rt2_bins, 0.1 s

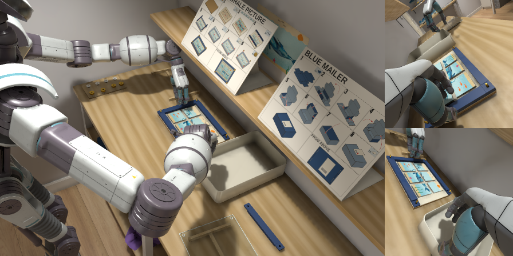R 641 -257 137, 0 0 -100, 87 49 0, 59, tips 22 18 154, 34 98 155, 9 96 155. L 766 182 79, 1 -3 -100, 4 100 -3, 32, tips 21 -32 153, 34 -84 155, 10 -84 154. Base. Camera -12 -1177 1342, 39 62 -68, 87 -50 5

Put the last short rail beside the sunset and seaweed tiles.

0 134 108 127 129 128 119 161 128 130 128 128 128 128 128 128 128 128 128 128 128 128 128 185 128 128 128 128 128 128 128 128 128 128 128 128
